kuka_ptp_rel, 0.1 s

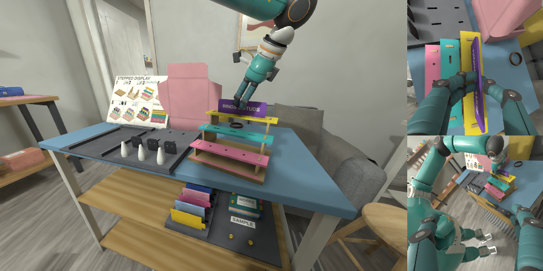R joints 70 62 -13 111 125 -82 97, 381 -94 412, -8 83 -55, 88 -20 -44, 126, tips 0 -75 146, 12 74 147, -12 74 147. L joints 110 56 -101 86 -96 88 64, 563 299 170, 12 47 -87, 96 15 22, 0, tips 0 13 147, 12 -3 143, -12 -3 143. Torso joints 467. Base. Head 46 23. Camera 171 66 252, 64 66 -40, 72 -70 0

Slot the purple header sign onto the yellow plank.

R: PTP_REL {A1 -0.03, A2 0.04, A3 0.04, A4 0.08, A5 0.03, A6 0.03, A7 0.03}
L: PTP_REL {A1 0.03, A2 0.05, A3 0.00, A4 0.11, A5 -0.01, A6 0.02, A7 0.07}
L: GRIP(1.0)
L: SET_thumb({thumb_x 0.0, thumb_y 2.0, thumb_z -0.2})
L: SET_index({index_x 0.0, index_y -2.1, index_z 0.1})
L: SET_middle({middle_x 0.0, middle_y -2.1, middle_z 0.0})
